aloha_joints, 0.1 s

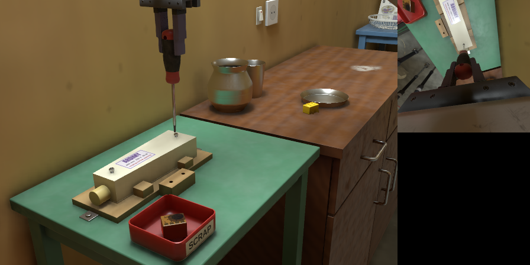R joints 31 117 -84 86 -63 97 155, 747 146 1018, -1 0 -100, 99 -13 -1, 31. Torso joints 534. Base. Camera 243 770 1179, 54 -75 -39, -82 -57 -3
[0.550, 2.044, -1.470, 1.498, -1.097, 1.696, 2.705, 0.28, 0.534, 0.000, 0.000, 0.000]

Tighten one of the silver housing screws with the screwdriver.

[0.539, 1.991, -1.419, 1.491, -1.154, 1.747, 2.208, 0.19, 0.534, 0.000, 0.000, 0.000]
